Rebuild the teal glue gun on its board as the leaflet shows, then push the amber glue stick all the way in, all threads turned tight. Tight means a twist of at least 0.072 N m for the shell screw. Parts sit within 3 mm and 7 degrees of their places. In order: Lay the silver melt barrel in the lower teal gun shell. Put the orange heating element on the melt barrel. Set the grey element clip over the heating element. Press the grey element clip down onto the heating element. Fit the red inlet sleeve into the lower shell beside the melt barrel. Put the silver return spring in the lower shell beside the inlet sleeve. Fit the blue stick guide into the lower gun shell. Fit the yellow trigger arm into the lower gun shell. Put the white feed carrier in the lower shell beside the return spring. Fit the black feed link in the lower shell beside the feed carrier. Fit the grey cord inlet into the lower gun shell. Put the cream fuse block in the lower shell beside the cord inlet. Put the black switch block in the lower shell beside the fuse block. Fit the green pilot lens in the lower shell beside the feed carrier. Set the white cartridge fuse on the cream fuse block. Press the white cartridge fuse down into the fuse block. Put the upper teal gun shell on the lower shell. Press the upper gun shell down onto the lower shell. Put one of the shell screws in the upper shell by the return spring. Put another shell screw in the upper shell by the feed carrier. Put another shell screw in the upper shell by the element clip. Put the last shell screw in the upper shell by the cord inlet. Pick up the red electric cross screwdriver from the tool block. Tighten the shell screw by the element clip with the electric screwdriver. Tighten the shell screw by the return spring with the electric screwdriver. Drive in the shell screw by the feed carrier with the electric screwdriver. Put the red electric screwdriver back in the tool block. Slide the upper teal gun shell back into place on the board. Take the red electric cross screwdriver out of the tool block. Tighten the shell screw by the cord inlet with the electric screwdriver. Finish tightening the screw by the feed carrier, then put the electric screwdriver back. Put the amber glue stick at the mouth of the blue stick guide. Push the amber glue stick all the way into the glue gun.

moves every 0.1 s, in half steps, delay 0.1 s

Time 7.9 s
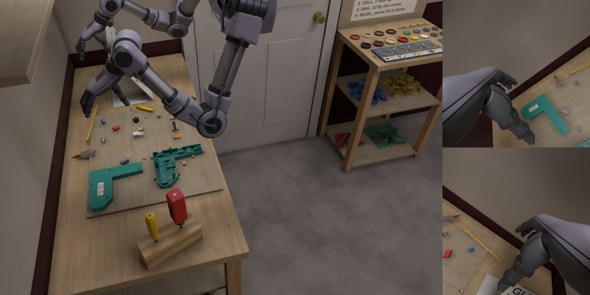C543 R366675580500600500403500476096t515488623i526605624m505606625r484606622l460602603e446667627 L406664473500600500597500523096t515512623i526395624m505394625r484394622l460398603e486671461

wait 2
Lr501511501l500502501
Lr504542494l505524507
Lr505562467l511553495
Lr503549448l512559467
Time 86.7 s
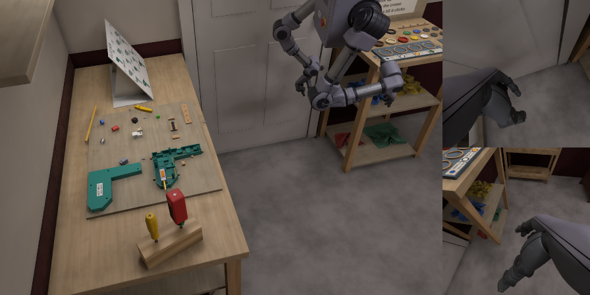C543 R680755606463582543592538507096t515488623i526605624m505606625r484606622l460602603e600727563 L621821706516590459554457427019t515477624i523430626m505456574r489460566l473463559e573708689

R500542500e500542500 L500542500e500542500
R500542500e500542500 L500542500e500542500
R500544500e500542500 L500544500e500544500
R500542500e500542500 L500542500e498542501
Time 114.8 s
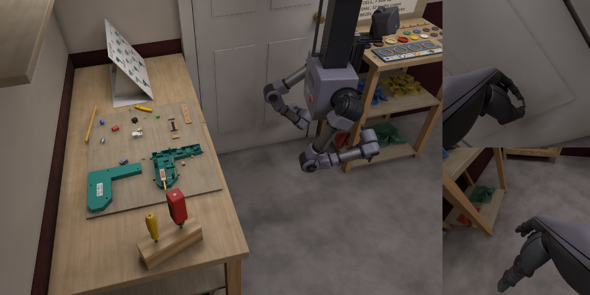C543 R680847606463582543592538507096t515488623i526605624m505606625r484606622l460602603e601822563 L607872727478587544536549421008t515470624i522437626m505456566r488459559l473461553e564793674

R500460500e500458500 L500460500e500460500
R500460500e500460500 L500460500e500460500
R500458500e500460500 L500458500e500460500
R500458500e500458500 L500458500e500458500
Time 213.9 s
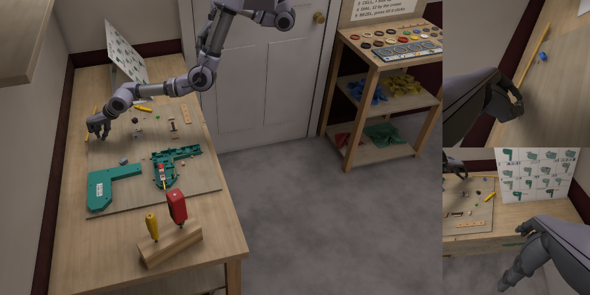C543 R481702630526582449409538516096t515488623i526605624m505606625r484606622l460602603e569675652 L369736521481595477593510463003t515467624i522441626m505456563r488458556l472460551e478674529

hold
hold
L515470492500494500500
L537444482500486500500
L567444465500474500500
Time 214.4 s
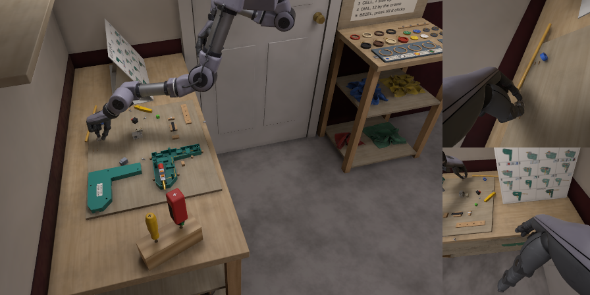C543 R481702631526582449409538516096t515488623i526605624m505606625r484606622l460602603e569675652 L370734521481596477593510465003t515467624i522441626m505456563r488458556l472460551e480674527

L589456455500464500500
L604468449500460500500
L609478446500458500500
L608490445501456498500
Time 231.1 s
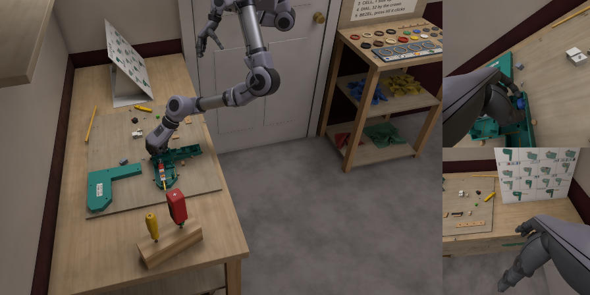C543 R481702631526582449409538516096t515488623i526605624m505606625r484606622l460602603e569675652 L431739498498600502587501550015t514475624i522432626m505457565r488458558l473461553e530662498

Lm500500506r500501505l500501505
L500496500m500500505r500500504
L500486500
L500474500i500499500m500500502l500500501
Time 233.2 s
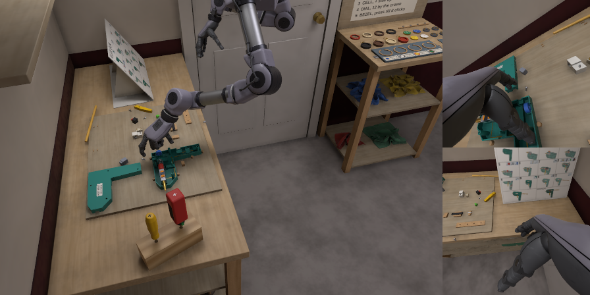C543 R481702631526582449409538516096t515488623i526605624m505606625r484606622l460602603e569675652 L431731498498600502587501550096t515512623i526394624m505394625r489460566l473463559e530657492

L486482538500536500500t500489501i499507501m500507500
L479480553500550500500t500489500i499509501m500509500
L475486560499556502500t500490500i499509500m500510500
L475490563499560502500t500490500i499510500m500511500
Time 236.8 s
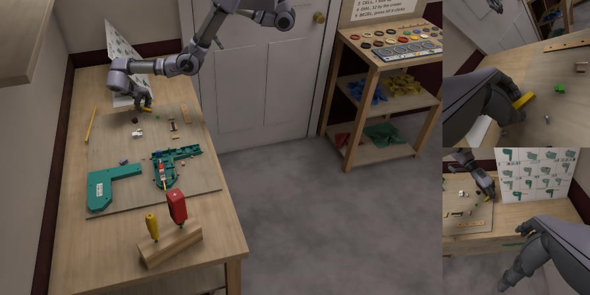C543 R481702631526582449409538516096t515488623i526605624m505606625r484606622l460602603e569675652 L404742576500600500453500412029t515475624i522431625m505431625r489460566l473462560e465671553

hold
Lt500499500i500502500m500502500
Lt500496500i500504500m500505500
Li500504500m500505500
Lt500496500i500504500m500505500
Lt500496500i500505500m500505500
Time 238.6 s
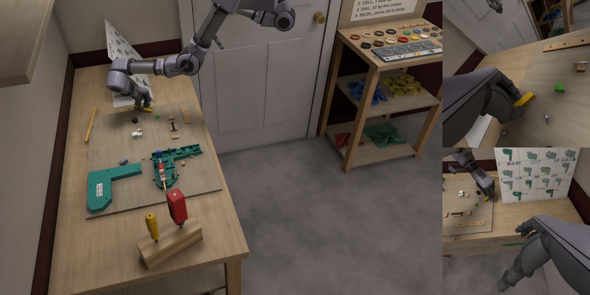C543 R481702631526582449409538516096t515488623i526605624m505606625r484606622l460602603e569675652 L404742576500600500453500412011t515468624i522441625m505442625r489460561l473462555e465671553

Lr500499497l500499498
L500492500
L500482500
L498474499r500499499l500499498
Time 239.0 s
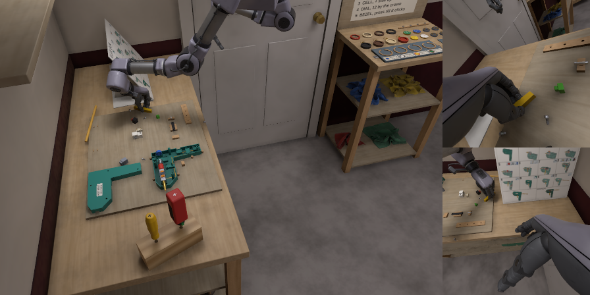C543 R481702631526582449409538516096t515488623i526605624m505606625r484606622l460602603e569675652 L404741576500600500453500412011t515468624i522441625m505442625r488459557l473462553e465671553

L500474500
L500484500
hold
hold
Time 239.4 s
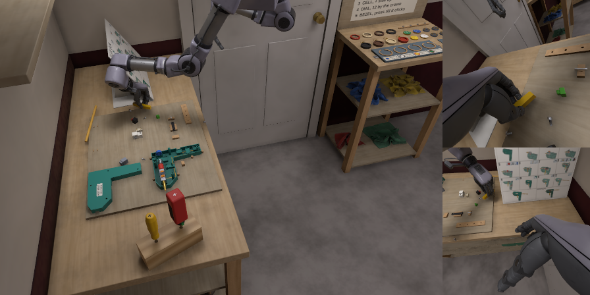C543 R481702631526582449409538516096t515488623i526605624m505606625r484606622l460602603e569675652 L404737576500600500453500412011t515468624i522441625m505442625r488458556l472461551e467672552

hold
L518486470498492499500
L535472438498486499500
L552474405500480500500
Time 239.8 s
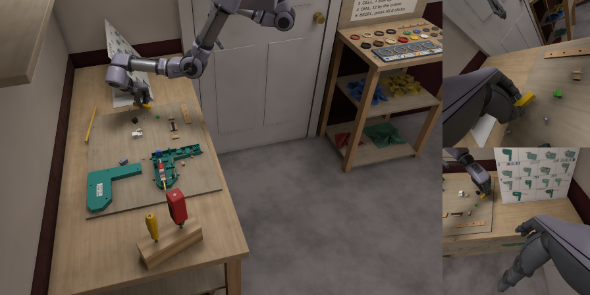C543 R481702631526582449409538516096t515488623i526605624m505606625r484606622l460602603e569675652 L406734572500600500457500410011t515468624i522441625m505442625r488458556l472461551e469673550

L558480392501476498500
L565484381501474498500
L563486383501474498500
L565488381503474497500
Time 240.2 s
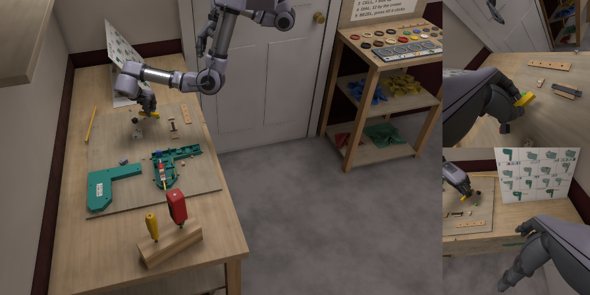C543 R481702631526582449409538516096t515488623i526605624m505606625r484606622l460602603e569675652 L419730549500600500473500404011t515468624i522441625m505442625r488458556l472461551e485675524

L563492383503476497500
L562494385501476498500
L563496386501474498500
L565498381501474498500
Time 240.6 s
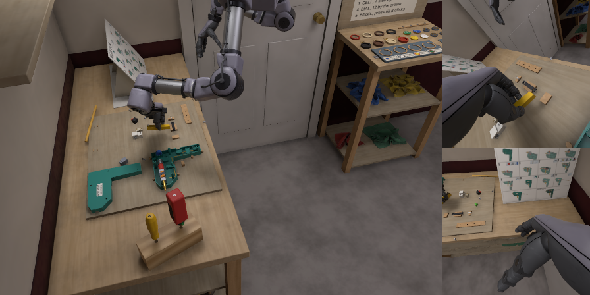C543 R481702631526582449409539516096t515488623i526605624m505606625r484606622l460602603e569675652 L432728524502600501492501400011t515468624i522441625m505442625r488458556l472461551e500659491

L565500381501474498500
L561504386501474498500
L557508391501476498500
L545514410500480500500
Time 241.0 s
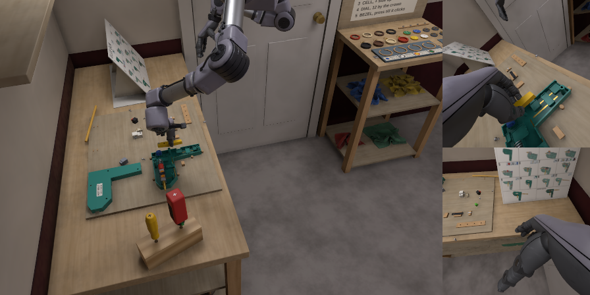C543 R481702630526582449409538516096t515488623i526605624m505606625r484606622l460602603e569675652 L446729499503600502511501401011t515468624i522441625m505442625r488458556l472461551e502627469

L536520433500484500500
L523516461
hold
hold
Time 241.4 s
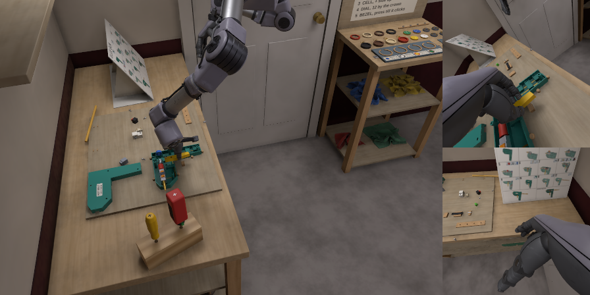C543 R481702630526582449409538516096t515488623i526605624m505606625r484606622l460602603e569675652 L453732487502600502520502402011t515468624i522441625m505442625r488458556l472461551e500619467

hold
L500504500
L498508499
L498510499
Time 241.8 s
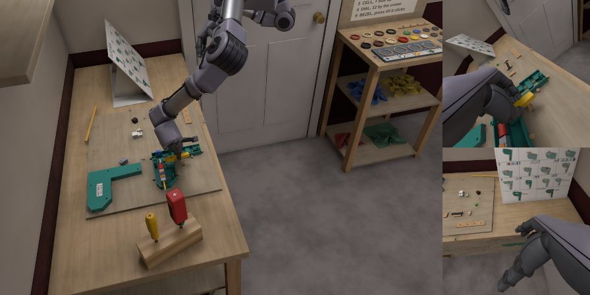C543 R481702630526582449409538516096t515488623i526605624m505606625r484606622l460602603e569675652 L453732487502600502520502402011t515468624i522441625m505442625r488458556l472461551e501620467

L498508499
L498504499
L501504498
L503504500
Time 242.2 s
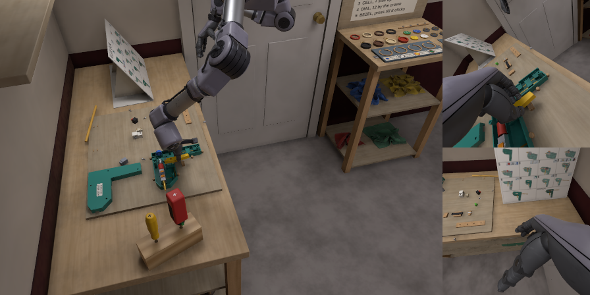C543 R481702631526582449409538516096t515488623i526605624m505606625r484606622l460602603e569675652 L452734487502600502520502402011t515468624i522441625m505442625r488458556l472461551e502623468

L503502503
hold
L500502503
L499504502
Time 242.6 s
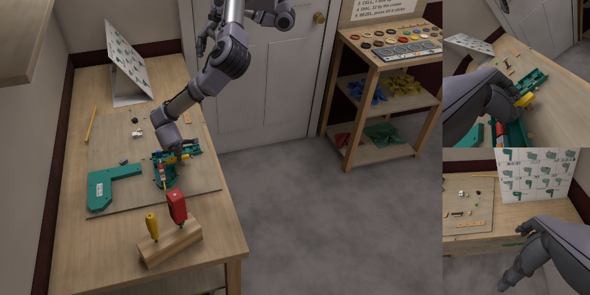C543 R481702630526582449409538516096t515488623i526605624m505606625r484606622l460602603e569675652 L453734487502600502520501402011t515468624i522441625m505442625r488458556l472461551e503624468

L497504500t501480493m500510496r500499499l500499500
L498506499
L500508500
L502510501500494500500
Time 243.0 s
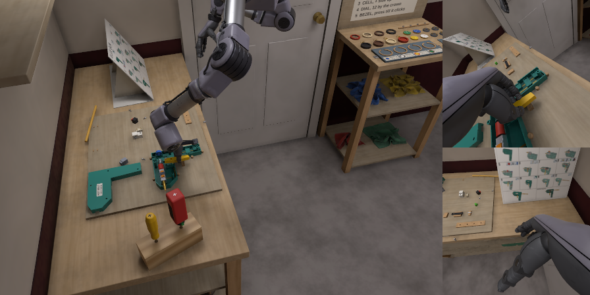C543 R481702630526582449409538516096t515488623i526605624m505606625r484606622l460602603e569675652 L453735487502600502520502402011t515468624i522441625m505442625r488457556l472460551e504625469

L499510502500490500500
L500510497500504500500
L501508496500518500500
L500506497500506500500
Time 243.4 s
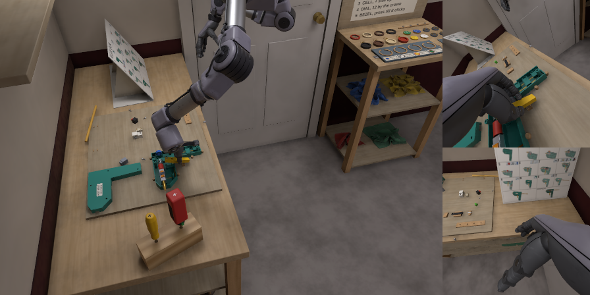C543 R481702631526582449409538516096t515488623i526605624m505606625r484606622l460602603e569675652 L453737487502600502519502402011t515468624i522441625m505442625r488457556l472460551e505627470

L499506502500490500500
L499508502
L499510502500500500500
L499510502500504500500
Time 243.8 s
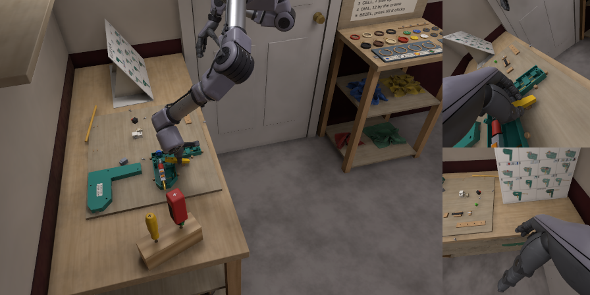C543 R481702630526582449409538516096t515488623i526605624m505606625r484606622l460602603e569675652 L453738487502600502521502402011t515468624i521441625m505442625r488457556l472460551e505629470

hold
hold
L498480499
L498458499
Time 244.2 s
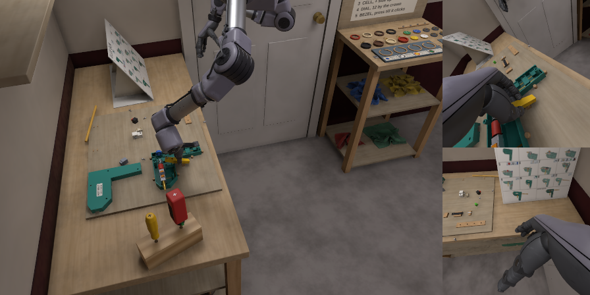C543 R481702630526582449409538516096t515488623i526605624m505606625r484606622l460602603e569675652 L453737487502600502520502402011t515468624i521441625m505442626r488457556l472460551e505630470

L497466500
hold
L503500503
hold
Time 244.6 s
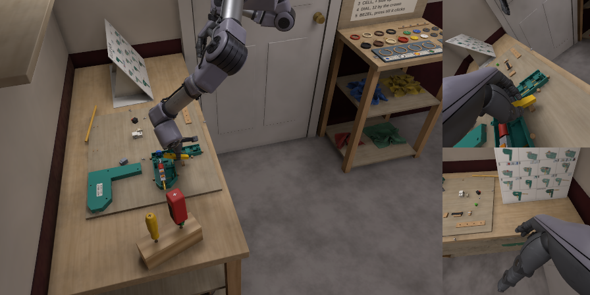C543 R481702631526582449409538516096t515488623i526605624m505606625r484606622l460602603e569675652 L453732487502600502520502402011t514468624i521441625m505441626r488457556l472460551e501620467

L498498499
L500500500
L500504500501494498500
L501508498501488496500
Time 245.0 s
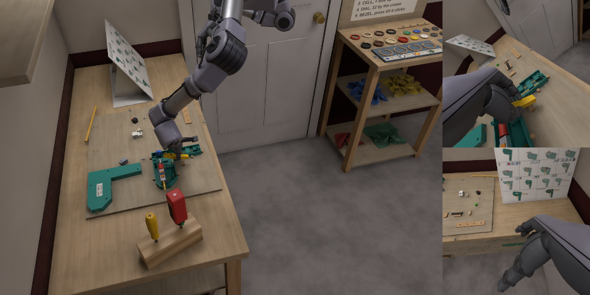C543 R481702631526582449409538516096t515488623i526605624m505606625r484606622l460602603e569675652 L453732487502600502520502402011t514468624i521441625m505441626r488457556l472460551e500619467

L501508498
L500508497
hold
L501504498
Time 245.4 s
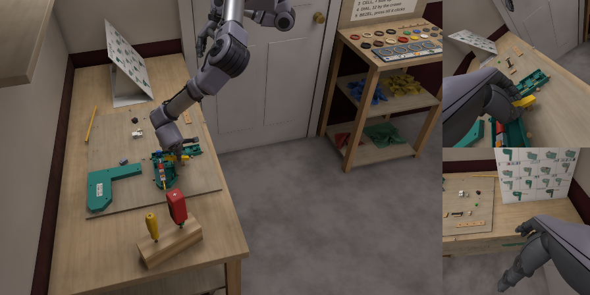C543 R481702631526582449409538516096t515488623i526605624m505606625r484606622l460602603e569675652 L453734486504600503525502403011t514468624i521441625m505441626r488457556l472460551e502622468

hold
L502502501t503480493i499508497m500511494
L500502503
L500504503
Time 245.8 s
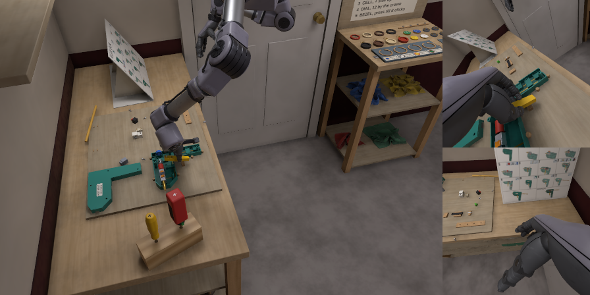C543 R481702631526582449409538516096t515488623i526605624m505606625r484606622l460602603e569675652 L453734486504600503525502403011t514468624i521441625m505442626r488457556l472460551e503623468

hold
L497502500
L498504499
L501508498500498500500
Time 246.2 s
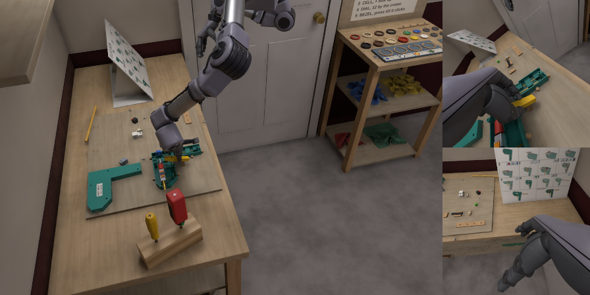C543 R481702630526582449409538516096t515488623i526605624m505606625r484606622l460602603e569675652 L453735487504600503525502403011t515468624i522441625m505442626r488457556l472460551e503624468

L500510500500492500500
L499508502500490500500
L500506500500504500500
L501506496500518500500
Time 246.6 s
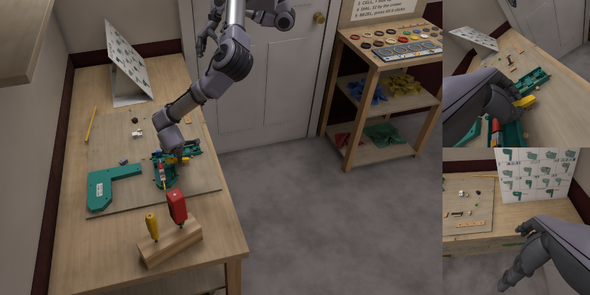C543 R481702631526582449409538516096t515488623i526605624m505606625r484606622l460602603e569675652 L453737487504600503529502404011t515468624i522441625m505442626r488457556l472460551e505626469

L501506498500508500500
L500504503500490500500
L499504502
L500506500500500500500
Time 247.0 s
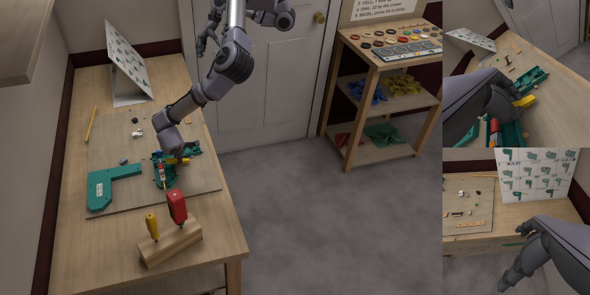C543 R481702630526582449409538516096t515488623i526605624m505606625r484606622l460602603e569675652 L453738487504600503527502404011t515468624i522441625m505442625r488457556l472460551e505629470

L500506500500504500500
hold
L500502500
hold
L500498500
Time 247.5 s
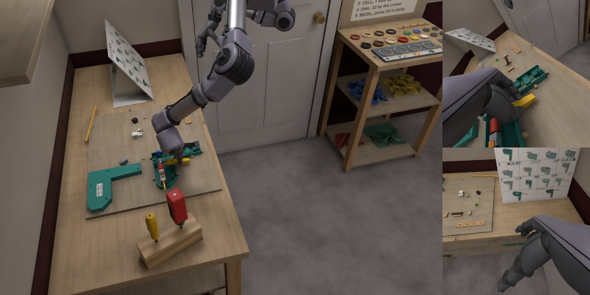C543 R481702630526582449409538516096t515488623i526605624m505606625r484606622l460602603e569675652 L453738487504600503525502403011t515468624i522441625m505442625r488457556l472460551e506630471

L500476500
L500456500
L498464499
hold
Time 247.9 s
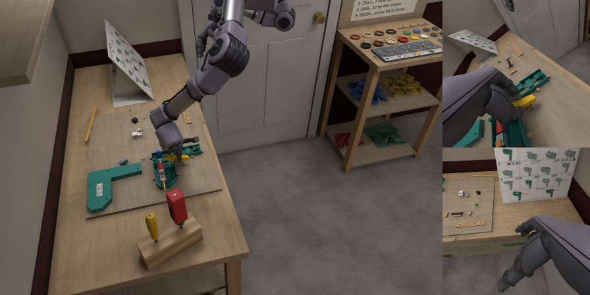C543 R481702630526582449409538516096t515488623i526605624m505606625r484606622l460602603e569675652 L453732486504600502525501403011t515468624i522441625m505442625r488457555l472460551e502622468

hold
hold
L499504502500498497500
L499510504501496496500
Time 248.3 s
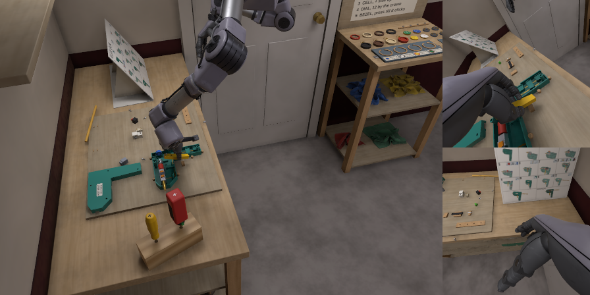C543 R481702630526582449409538516096t515488623i526605624m505606625r484606622l460602603e569675652 L453732487504600503525502403011t515468624i522441625m505442625r488457555l472460551e500619467

L499510504
L499506502
L498504499
L501504498
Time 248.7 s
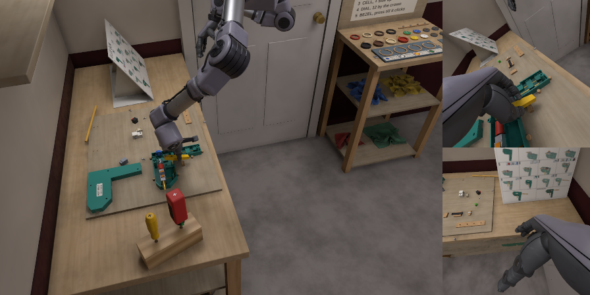C543 R481702630526582449409538516096t515488623i526605624m505606625r484606622l460602603e569675652 L453734487506600503527502404011t515468624i522441625m505442625r488457555l472460551e502623468

hold
L503502500
L500502503
hold
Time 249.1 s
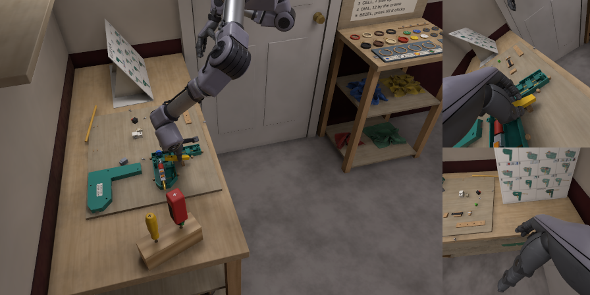C543 R481702630526582449409538516096t515488623i526605624m505606625r484606622l460602603e569675652 L453734487506600503527502404011t515468624i522441625m505442625r488457556l472460551e503624468

L497502500
L497504500
L500506500
L500508500500498500500
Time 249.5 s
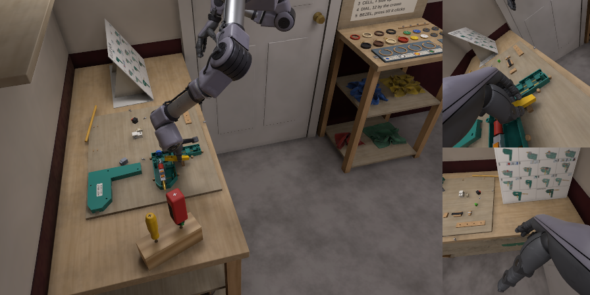C543 R481702631526582449409538516096t515488623i526605624m505606625r484606622l460602603e569675652 L453735488506600503527502404011t515468624i522441625m505442625r488457555l472460551e503625469

L500510500500492500500
L499508502500490500500
L501506498498504499500
L501506496500518500500
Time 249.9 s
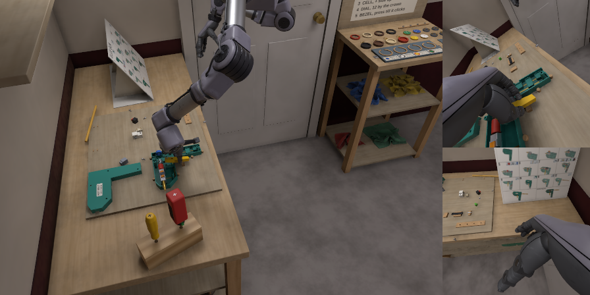C543 R481702631526582449409538516096t515488623i526605624m505606625r484606622l460602603e569675652 L453737488506600504531502405011t515468624i522441625m505442625r488457556l472460551e505627469

L501506498500508500500
L499504502500490500500
L499506502
L500506500500500500500
